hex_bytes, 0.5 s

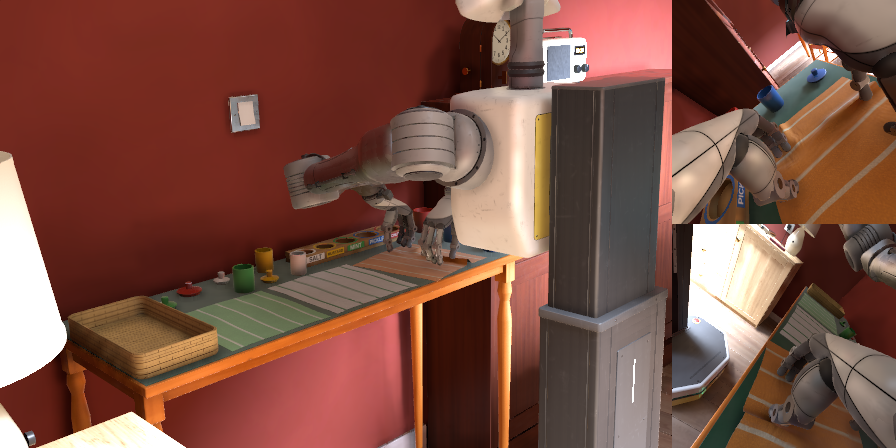R 244 567 1896, -1 100 -1, -74 -2 -67, 43, tips 14 20 134, 25 79 135, 7 79 135, -11 80 131. L 139 567 2023, 1 100 1, -74 1 -67, 43, tips 14 -21 134, 25 -80 135, 6 -79 136, -11 -80 131. Base. Camera 596, -1 24 97, 100 4 0

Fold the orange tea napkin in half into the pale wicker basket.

7F77717CC82C8176628998037E980180082A8008018248017FF8248007F389F7C77DE7F66628888008248007F47ED8018017D18007FF7DC800800800800
